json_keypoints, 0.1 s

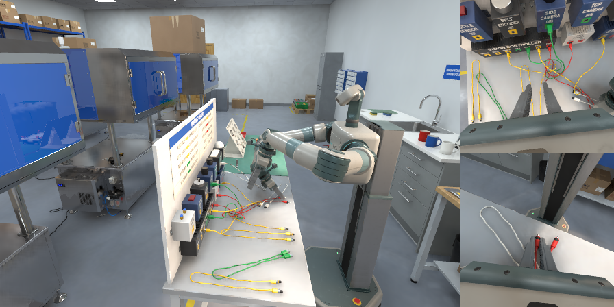R 392 11 839, -59 -18 -79, -28 96 -1, 12. L 576 302 1057, 34 -1 -94, 0 -100 1, 30. Base. Camera 543 1384 1623, 11 -93 -35, -99 -12 0
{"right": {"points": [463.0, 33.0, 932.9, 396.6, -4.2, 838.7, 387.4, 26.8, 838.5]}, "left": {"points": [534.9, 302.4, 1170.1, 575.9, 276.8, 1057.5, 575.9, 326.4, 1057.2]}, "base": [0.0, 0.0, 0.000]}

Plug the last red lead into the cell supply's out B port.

{"right": {"points": [463.0, 32.7, 936.7, 395.1, 1.5, 842.3, 389.4, 20.7, 842.2]}, "left": {"points": [534.7, 305.9, 1170.1, 575.7, 280.3, 1057.5, 575.8, 329.8, 1057.1]}, "base": [0.0, 0.1, 0.001]}
